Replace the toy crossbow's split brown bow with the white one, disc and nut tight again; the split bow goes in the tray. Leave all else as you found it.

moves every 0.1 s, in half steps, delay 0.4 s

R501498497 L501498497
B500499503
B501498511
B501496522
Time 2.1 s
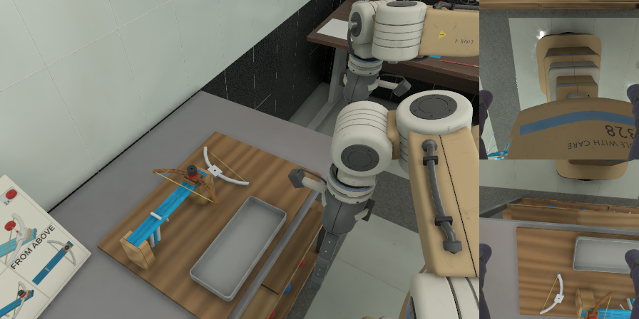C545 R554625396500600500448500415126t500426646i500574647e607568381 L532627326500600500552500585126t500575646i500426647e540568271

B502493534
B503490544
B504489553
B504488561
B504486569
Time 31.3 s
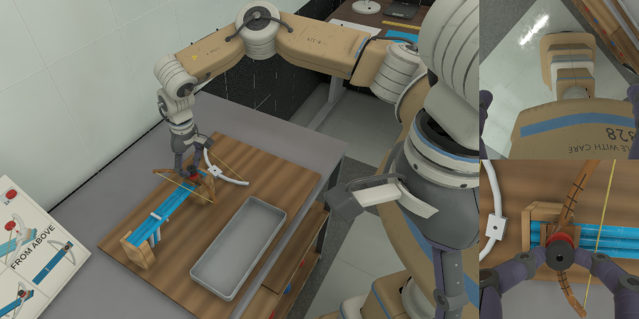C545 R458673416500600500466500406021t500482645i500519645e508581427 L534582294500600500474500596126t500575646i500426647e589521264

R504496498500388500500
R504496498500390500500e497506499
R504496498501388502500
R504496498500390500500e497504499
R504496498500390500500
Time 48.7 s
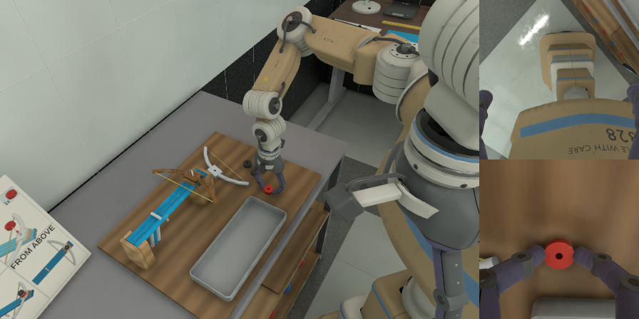C545 R512704422500600500583500445026t500478646i500521646e534598457 L534582294500600500474500596126t500575646i500426647e589521264

R497454499t500494500i500507500
R475434498t500491500i500510500
R447426495
R415430492
R390436490
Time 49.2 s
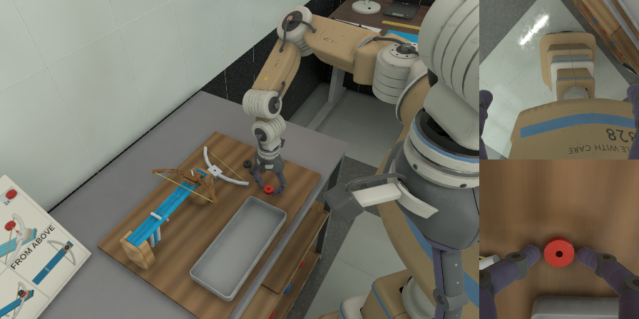C545 R512701422500600500583500445040t500471646i500527646e535596458 L534582295500600500474500596126t500575646i500426647e589521264

R380438490
R380438490e430470437
R384440490e430460426
R391442492e435464422
R407448493e447470425
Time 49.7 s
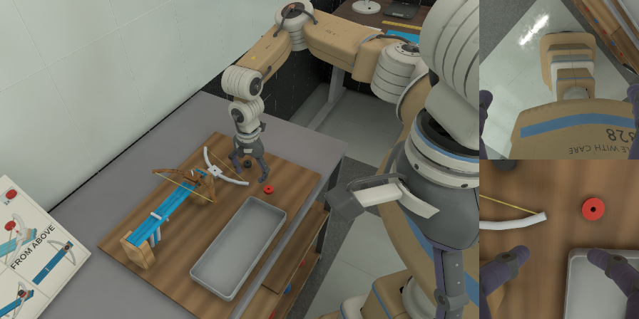C545 R491684421501600500583499445056t500463646i500536646e525591451 L534582294500600500474500596126t500575646i500426647e589521264

R436464494
R466480498
hold
hold
hold
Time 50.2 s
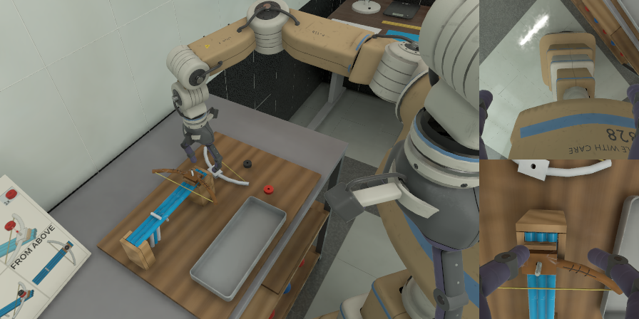C545 R463670419501600499583499445056t500463646i500536646e510583432 L534582294500600500474500596126t500575646i500426647e590522264

hold
hold
hold
R504498500
hold
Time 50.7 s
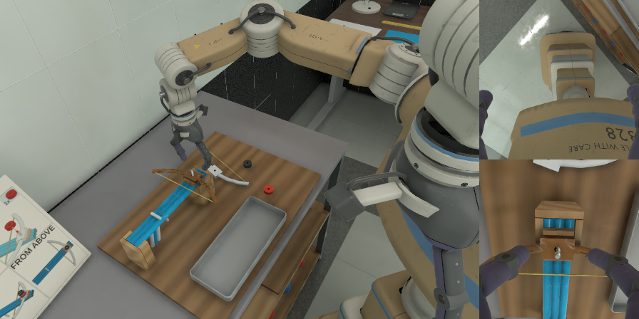C545 R460669419501600500583499445056t500463646i500536646e509582431 L534582295500600500474500596126t500575646i500426647e590522264

hold
hold
R504518498
R504538498t500505500i500495500
R504546498
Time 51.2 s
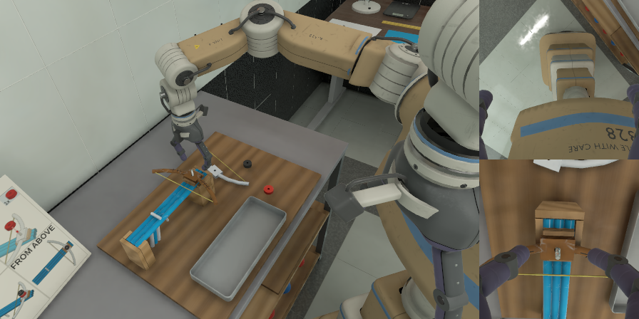C545 R460669419500600500583500445056t500463646i500536646e510582431 L534582295500600500474500596126t500575646i500426647e590522264

R504538498
R504524498t500504500i500496500
Rt500504500i500496500
Rt500501500i500499500
Rt500506499i500491498
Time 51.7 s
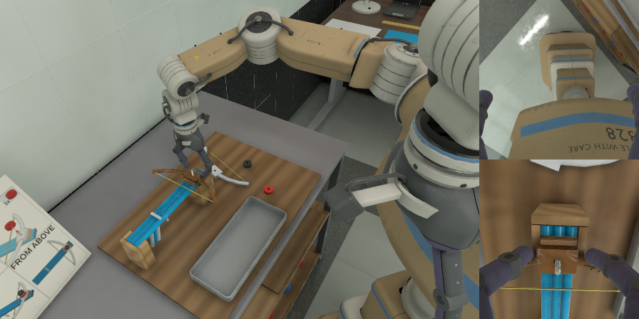C545 R460678419501600500583499445048t500467646i500532646e509587430 L534582295500600500474500596126t500575646i500426647e590522264

Rt500514496i500479494
Rt500522493i500469488
hold
Rt500522493i500470489
Rt500520494i500471490
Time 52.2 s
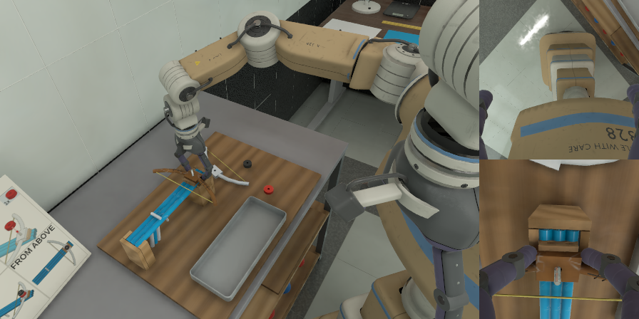C545 R460679419501600500583500445039t500471645i500527646e508588430 L534582294500600500474500596126t500575646i500426647e590522264

Rt500519494i500473491
Rt500517495i500474492
Rt500515496i500476493
Rt500514496i500478493
Rt500513497i500480494
R504494500t500511497i500483495
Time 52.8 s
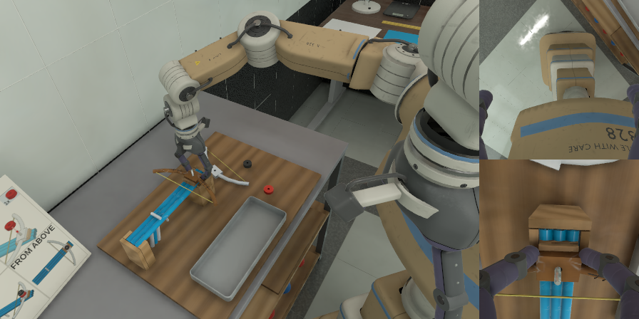C545 R460679419500600500583500445038t500473645i500527646e509588430 L534582294500600500474500596126t500575646i500426647e590522264

R505490502i500484495
R503484503t500510497i500485496
R504474500
R504466500
R504464498
